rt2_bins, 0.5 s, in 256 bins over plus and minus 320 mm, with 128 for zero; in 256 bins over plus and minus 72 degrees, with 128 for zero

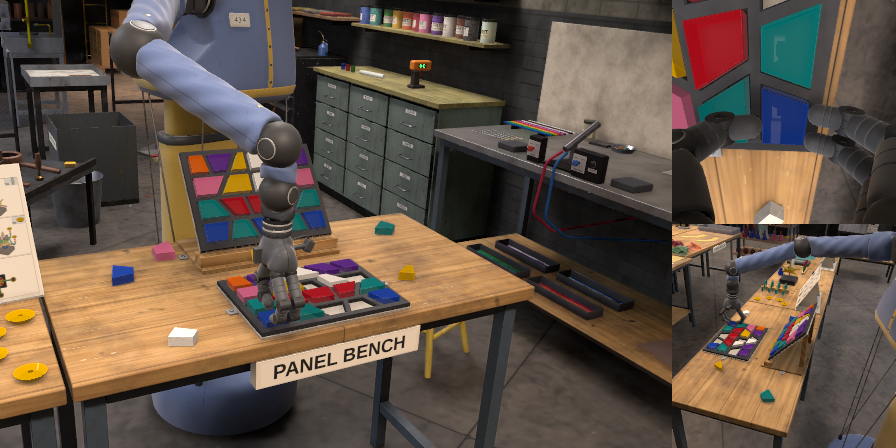R 918 -495 30, 1 -1 -100, 97 -24 2, 42, tips 0 -33 159, 15 32 160, -15 32 161. Base. Camera 1917 -1291 693, -68 65 -34, 68 74 6

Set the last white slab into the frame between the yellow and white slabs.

0 122 109 141 128 128 157 177 128 128 128 128 128 128 128 128 128 128 128 128
